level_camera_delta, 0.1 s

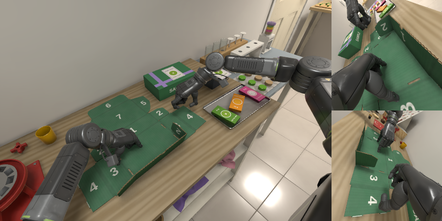R 57 519 540, -13 99 -5, -93 -14 -34, 29, tips 16 16 107, 16 77 108, 6 44 74, -10 40 66, -22 39 60. L -157 571 359, -1 100 4, -72 1 -69, 64, tips 16 10 123, 15 -95 127, 6 -43 74, -10 -40 66, -21 -39 60. Base. Camera 585, -3 70 71, 100 4 0

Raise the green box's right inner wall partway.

R520531531500483500501t500500500i500500499m500500500r500500500l501500499 L500524497498500500497t502494501i500495499m500500500l500500500 B500500500
